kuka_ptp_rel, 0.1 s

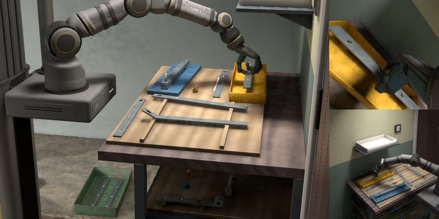R joints -33 60 -4 52 -22 37 43, 633 299 55, 0 1 -100, 100 5 0, 8, tips 15 22 92, 15 54 92, 5 31 60. Torso joints 542. Base. Camera 714 -1591 622, -19 92 -35, 98 20 0

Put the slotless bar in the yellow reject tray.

PTP_REL {A1 -0.09, A2 0.65, A3 -0.18, A4 -0.04, A5 -0.08, A6 -0.57, A7 0.32}
GRIP(0.0)
